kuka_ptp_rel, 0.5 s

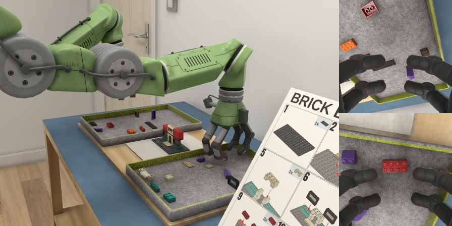R joints -5 31 38 28 41 -119 34, 644 -147 28, 0 0 -100, 98 20 0, 40, tips 18 -28 130, 18 28 131, -18 28 131, -18 -28 131. L joints 9 -15 67 70 64 -142 -64, 523 230 101, 22 -11 -97, 42 91 -1, 24, tips 19 20 131, 18 -20 130, -18 -20 130, -18 20 130. Torso joints 666. Base. Camera 113 -865 425, 43 85 -31, 89 -45 1

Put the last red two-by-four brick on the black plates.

R: PTP_REL {A1 -0.24, A2 0.35, A3 -1.10, A4 -0.14, A5 -1.08, A6 1.08, A7 -0.92}
R: GRIP(35.8)
R: SET_thumb({thumb_x 0.0, thumb_y 4.9, thumb_z 0.0})
R: SET_index({index_x 0.0, index_y -2.7, index_z 0.1})
R: SET_middle({middle_x 0.0, middle_y -3.1, middle_z 0.1})
R: SET_ring({ring_x 0.0, ring_y 3.1, ring_z 0.1})
L: GRIP(23.6)
